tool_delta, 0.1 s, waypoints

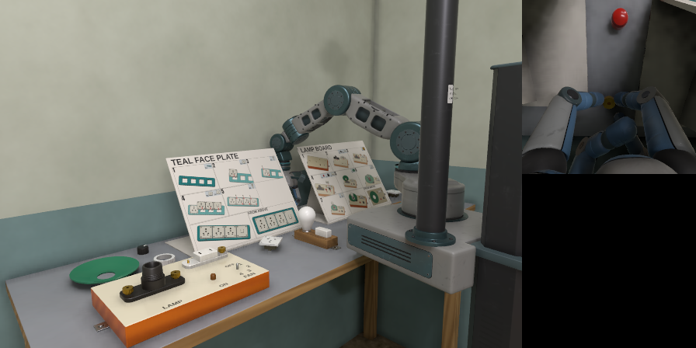R 78 354 1336, 0 100 -4, -100 0 3, 29, tips 0 -24 158, 24 0 158, 0 24 157, 23 0 99. Base. Camera 374, 0 15 99, 100 2 0

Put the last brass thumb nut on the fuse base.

R493505501500497500499t500500500i500500500m500500500r500500500 B500500500
